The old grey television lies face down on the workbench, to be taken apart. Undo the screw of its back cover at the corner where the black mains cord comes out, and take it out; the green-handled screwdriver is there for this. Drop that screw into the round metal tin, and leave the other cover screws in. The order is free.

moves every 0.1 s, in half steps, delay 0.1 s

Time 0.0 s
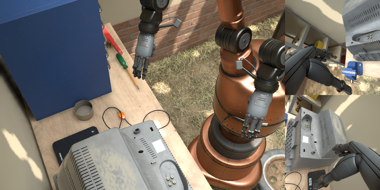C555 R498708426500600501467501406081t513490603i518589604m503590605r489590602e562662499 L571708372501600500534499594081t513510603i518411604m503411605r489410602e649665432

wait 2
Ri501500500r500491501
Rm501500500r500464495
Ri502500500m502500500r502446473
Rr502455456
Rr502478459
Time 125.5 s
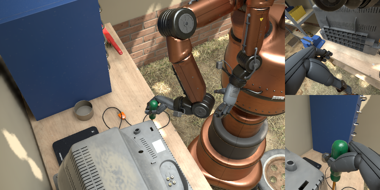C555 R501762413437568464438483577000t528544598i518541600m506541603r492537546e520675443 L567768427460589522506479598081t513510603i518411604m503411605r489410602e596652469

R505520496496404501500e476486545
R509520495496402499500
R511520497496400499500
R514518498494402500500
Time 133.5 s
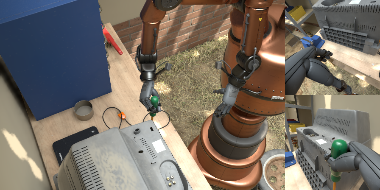C555 R509762416545568442433483428000t529545597i518542600m506541603r492537546e513663464 L566768427461589522506479598081t513510603i518411604m503411605r489410602e596651469

R499500484496588495500
R497500482497590497500
R493502485498592499500
R492500486498590499500
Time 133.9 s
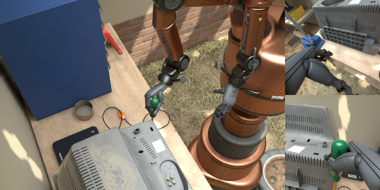C555 R506762413494568427401484494000t528544598i518542600m506541603r492537546e515664458 L566768427461589522506479598081t513510603i518411604m503411605r489410602e596651469

R490500488496592499500
R486500490496596499500
R485500492496600499500
R486500496496606501500
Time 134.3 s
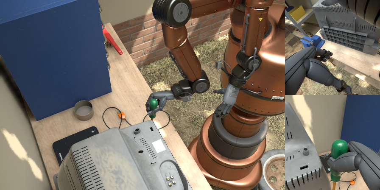C555 R502762413453568444415484551000t528544598i518542600m506541603r492537546e518669450 L567768427461589522506479598081t513510603i518411604m503411605r489410602e596652469

R489504499496596501500
R495514497496554501500e504544484
R499522496498502501500
R501522498498450501500
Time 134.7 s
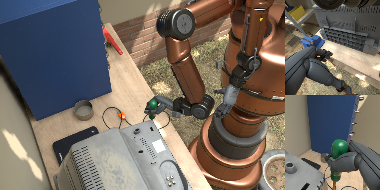C555 R500762413431568474451484586000t528544598i518542600m506541603r492537546e521678442 L567768427460589522506479598081t513510603i518411604m503411605r489410602e596651469

R503522497496416501500e484484530
R507520496496402501500e479484542
R509520495496400499500e478480546
R511520497496400499500e479484548
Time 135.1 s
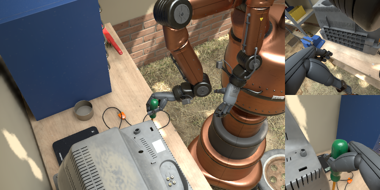C555 R503762413464569437408483534000t529545597i518541600m506541603r491536545e517669451 L567768428460589522506479598081t513510603i518411604m503411605r489410602e596652469

R514520498496402499500
R513520502495404497500
R512520505494404495500
R511518507494402495500
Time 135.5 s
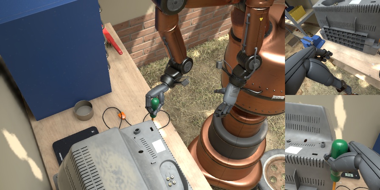C555 R507762414512569428407483468000t529544597i518541600m505541603r491536545e514663462 L567768427460589522506479598081t513510603i518411604m503411605r489410602e596652469

R509518510496402495500
R506520513498402494500e490530507
R506520513498400494500e492546486
R507520515500398494500e493562469
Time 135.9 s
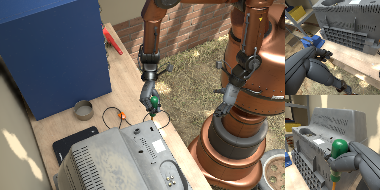C555 R509762417551569448442483420000t529545597i518541600m505541603r491536545e513663466 L567768428460589522506479598081t513510603i518411604m503411605r489410602e596652469

R503520516502396493500
R498520515502394493500
R496520516505394494500
R498520513505400494500
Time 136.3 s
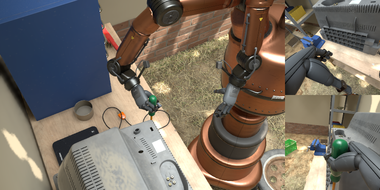C555 R508762421572569496511483402000t529545597i518541600m505541603r491536545e513674458 L567768427460589522506479598081t513510603i518411604m503411605r489410602e596652469

R499518511505410494500
R499518511505424496500
R500518508507452496500
R504518507507478496500
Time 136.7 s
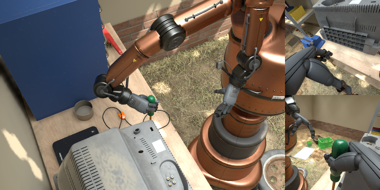C555 R506762423563569536562484423000t529545597i518541600m505541603r491536545e516694450 L567768427460589522506479598081t513510603i518411604m503411605r489410602e596652469

R507518508505492496500
hold
hold
R504510507
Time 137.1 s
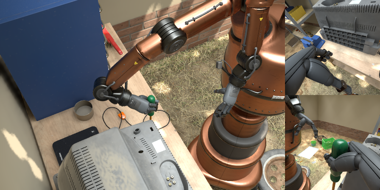C555 R506762423561569538565484425000t529545597i518541600m505541603r491536545e517697449 L567768427460589522506479598081t513510603i518411604m503411605r489410602e596652469

R504502507505500496500
R507500504505528496500
R513502500503558497500
R515502500503578497500
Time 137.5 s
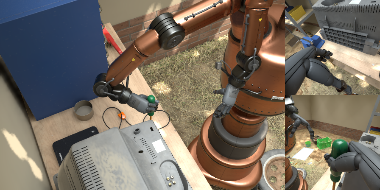C555 R507762423569568523546484413000t528545597i518541600m505541603r492537546e515687451 L566768427461589522506479598081t513510603i518411604m503411605r489410602e596651469

R516502497501592496500
R514502492501602496500
R510502486501606496500
R510502484499604496500
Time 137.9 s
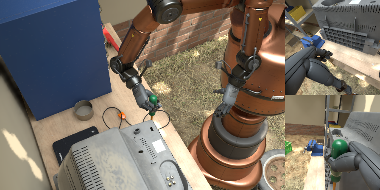C555 R509762419567568470475483405000t528545597i518542600m505541603r492537546e513668462 L566768427461589522506479598081t513510603i518411604m503411605r489410602e596651469

R507502488498598494500e496464549
R504502486498590494500e496482535
R502502485498586494500e500496506
R499502484498586494500e502508480
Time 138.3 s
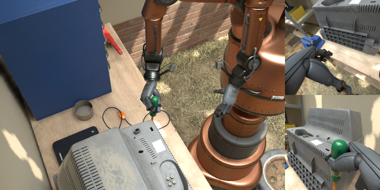C555 R508762415532568434419484443000t528544598i518541600m505541603r492537546e512662468 L566768427461589522506479598081t513510603i518411604m503411605r489410602e596651469

R499502482497586497500e505520461
R495502483497590497500
R492502486495594497500
R490502488496596499500
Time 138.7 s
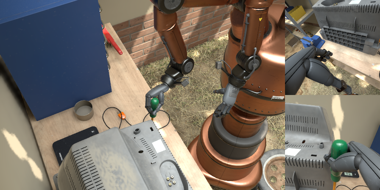C555 R505762413485568428401484506000t528544598i518541600m506541603r492537546e514666458 L567768427460589522506479598081t513510603i518411604m503411605r489410602e596652469

R489502491496596499500
R487502491496600499500
R486502494496606499500
R487506498496602501500e510560465
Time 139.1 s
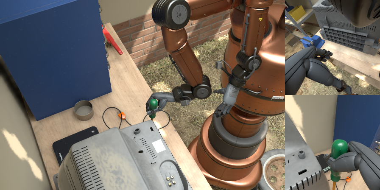C555 R501762413440568458431484571000t528544598i518541600m506541603r492537546e518675447 L567768427460589522506479598081t513510603i518411604m503411605r489410602e596651469

R493514498496562501500e505550482
R498520499496514501500
R501520498496460501500
R503520495496420501500
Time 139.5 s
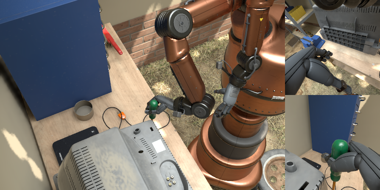C555 R501762413433568470446484583000t528544598i518541600m506542604r492537546e519680445 L567768427460589522506479598081t513510603i518411604m503411605r489410602e596652469

R505520496496406501500
R510520497496402501500e480476544
R512518498496400499500
R512518498496400499500
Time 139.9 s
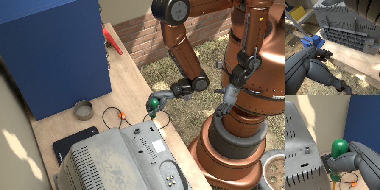C555 R504762413474569432404484521000t529545597i518541600m506541603r491536545e516668455 L567768427460589522506479598081t513510603i518411604m503411605r489410602e596652469

R513518500495402497500
R512518505495404497500
R511518507495406497500e485504540
R509518510496406495500e493512511
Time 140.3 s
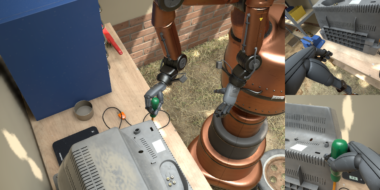C555 R507762414516569429409483463000t529545597i518541600m505541603r491536545e514663463 L567768427460589522506479598081t513510603i518411604m503411605r489410602e596652469

R507518510498404494500e494524495
R507518510498402494500e492540488
R504518513500400494500e492556475
R503518516503396495500e495570464
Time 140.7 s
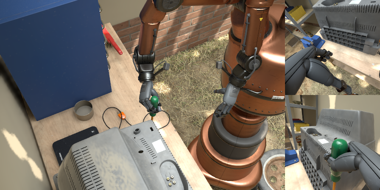C555 R509762417557569455452483414000t529545597i518541600m505541603r492536545e513664463 L567768427460589522506479598081t513510603i518411604m503411605r489410602e596652469

R501518516503394495500e497590457
R498518515502394493500e504608451
R498518513505398494500e509614453
R497518511505408496500
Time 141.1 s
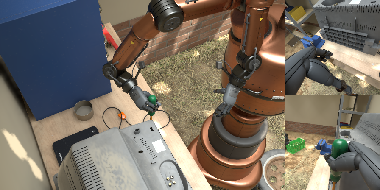C555 R508762422571569512532484407000t530545597i518541600m505541603r491536545e514682453 L567768427460589522506479598081t513510603i518411604m503411605r489410602e596652469

R497518511505418496500
R500516508505442496500
R504516507505472496500
hold
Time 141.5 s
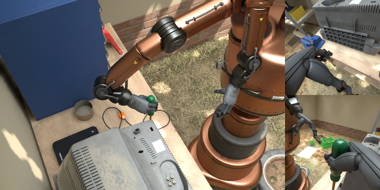C555 R506762423561569538564484425000t530545597i518541600m506541603r491536545e517697449 L567768427460589522506479598081t513510603i518411604m503411605r489410602e596652469

hold
R504508507
R506500505505500496500
R509500502505528496500
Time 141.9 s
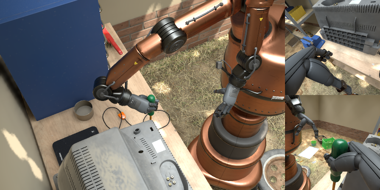C555 R506762424562569538564484425000t529545597i518541600m505541603r491536545e517695449 L567768427460589522506479598081t513510603i518411604m503411605r489410602e596652469

R512500498503560497500
R515500500503578497500
R513500496501592496500
R512500490499602496500
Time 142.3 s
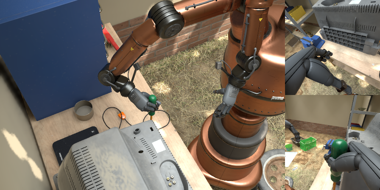C555 R509762421573568499514484402000t529545597i518542600m505541603r492537546e514677455 L566768427461589522506479598081t513510603i518411604m503411605r489410602e596651469

R511500488499608496500
R510500484499608496500
R506500486501600496500e497460545
R504500486498590494500e497480526
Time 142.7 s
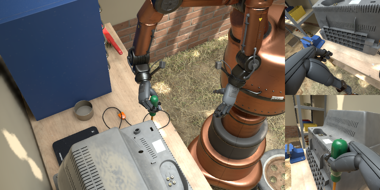C555 R509762417551568447440484421000t529545597i518542600m506541603r492537546e513663466 L566768427461589522506479598081t513510603i518411604m503411605r489410602e596651469

R501500483496588495500e500496500
R499500482497588497500e504508478
R497500482497590497500e507520460
R495500485497590497500e510530451
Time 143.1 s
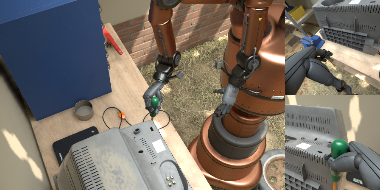C555 R507762414508568427404484475000t528544598i518542600m506541603r492537546e514663462 L566768427461589522506479598081t513510603i518411604m503411605r489410602e596651469

R493502485498590499500e512534444
R490502486496592499500e516538441
R486500490494596500500
R485500492496600499500
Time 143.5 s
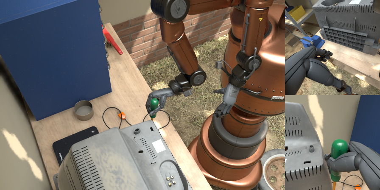C555 R503762413460568439410484541000t528544598i518542600m506541603r492537546e517669450 L567768427460589522506479598081t513510603i518411604m503411605r489410602e596652469

R484502494496606501500
R487504498496598501500
R496514499496558501500e505546482
R499520498496508501500
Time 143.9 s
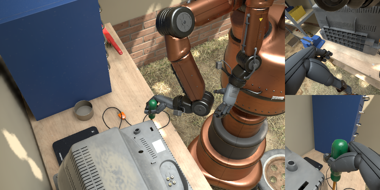C555 R500762413431568474451483586000t528544598i518542600m506541603r492537546e520678443 L567768427460589522506479598081t513510603i518411604m503411605r489410602e596651469

R501520498496456501500
R501520498496418501500e483482532
R505520496496404501500e476482545
R509520495496400501500e478480546
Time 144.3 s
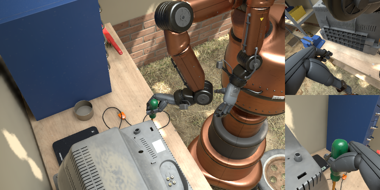C555 R502762413448568449421483559000t529545597i518542600m506541603r492537546e519674447 L567768427460589522506479598081t513510603i518411604m503411605r489410602e596652469

R511520497496400499500
R514518498495402497500
R513518500495404497500
R512518505495402497500
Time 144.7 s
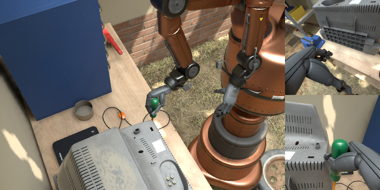C555 R506762413493569428402484494000t529545597i518541600m506542603r491536545e515665457 L567768427460589522506479598081t513510603i518411604m503411605r489410602e596652469

R511518507494404495500
R509518510496406495500
R507518510496406495500e488528510
R506518513498406494500e490542488
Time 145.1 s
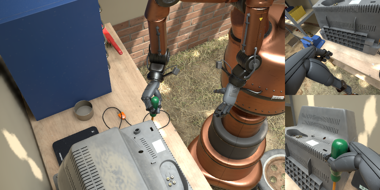C555 R509762415539569439427483434000t529545597i518541600m505541603r491536545e513662467 L567768428460589522506479598081t513510603i518411604m503411605r489410602e596652469

R504518513500402494500e492556473
R502518514500398494500e494574460
R500518515502396493500
R498518515505394494500
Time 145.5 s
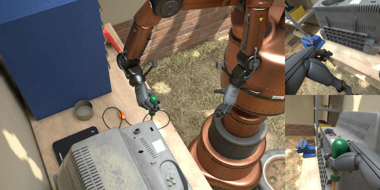C555 R509762420571569486496483402000t529545597i518541600m506541603r491536545e512672459 L567768427460589522506479598081t513510603i518411604m503411605r489410602e596652469

R498518513505400494500
R497518509505410494500
R497518509505420496500
R500518508505446496500
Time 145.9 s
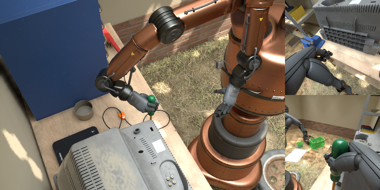C555 R507762423566569528553484416000t529545597i518541600m506541603r491536546e514687452 L567768427460589522506479598081t513510603i518411604m503411605r489410602e596652469

R502518508505476494500
hold
hold
R506518506505498496500
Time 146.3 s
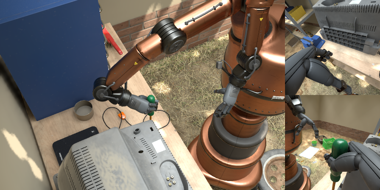C555 R506762424561569539566484426000t529545597i518541600m506541603r491536545e517698449 L567768427460589522506479598081t513510603i518411604m503411605r489410602e596652469

R506516505
R506510505
R504502507
R504496505
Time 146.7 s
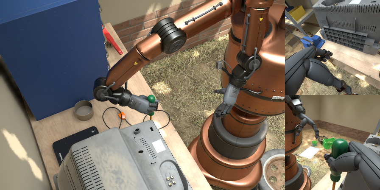C555 R506762424561569539566484426000t529545597i518542600m506541603r491537546e517696449 L567768427460589522506479598081t513510603i518411604m503411605r489410602e596652469

R503490503
R505480503
R505474503
R504470501502508499500
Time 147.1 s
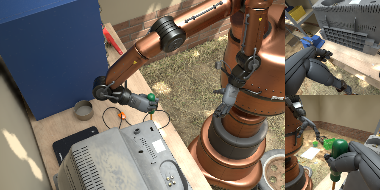C555 R506759424562568541566484426000t529545597i518542600m506541603r492537546e517694449 L566768427461589522506479598081t513510603i518411604m503411605r489410602e596651469

R502468499502516499500
R502478499500514500500
hold
hold
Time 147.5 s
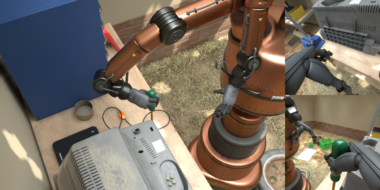C555 R507754424565567536559485421000t529545597i518542600m506541603r492537546e516685449 L566768427461589522506479598081t513510603i518411604m503411605r489410602e596651469

hold
R501498502500504500500
R500496506500510500500
R502496512500518500500
